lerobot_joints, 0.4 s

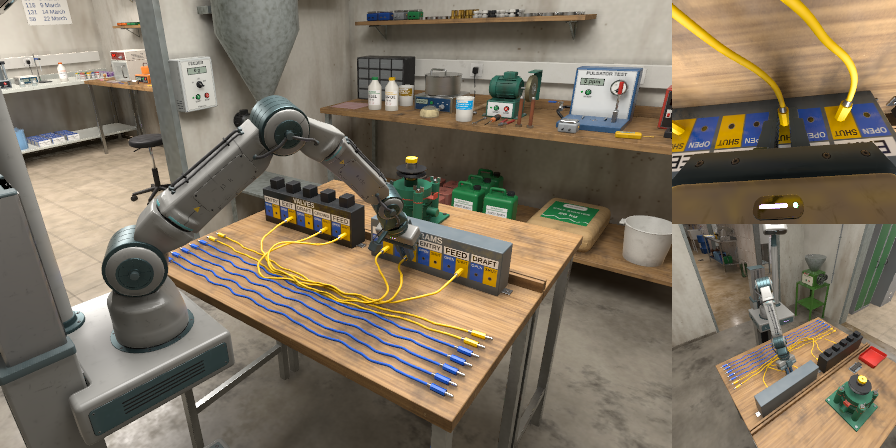R joints 25 47 13 90 12 17 -37, 714 -146 53, 48 7 -87, -14 99 1, 12. Torso joints 493. Base. Camera -187 -860 664, 61 68 -41, 73 -68 -4
{"j1.pos": 25.3, "j2.pos": 47.3, "j3.pos": 12.9, "j4.pos": 90.1, "j5.pos": 11.9, "j6.pos": 17.4, "j7.pos": -37.1, "grip.pos": 11, "t1.pos": 492.9, "forward.pos": 0.0, "left.pos": 0.0, "turn_left.pos": 0.0}

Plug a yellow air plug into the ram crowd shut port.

{"j1.pos": 25.1, "j2.pos": 47.0, "j3.pos": 12.6, "j4.pos": 90.3, "j5.pos": 12.1, "j6.pos": 17.3, "j7.pos": -36.7, "grip.pos": 20, "t1.pos": 492.9, "forward.pos": 0.1, "left.pos": 0.0, "turn_left.pos": 0.0}
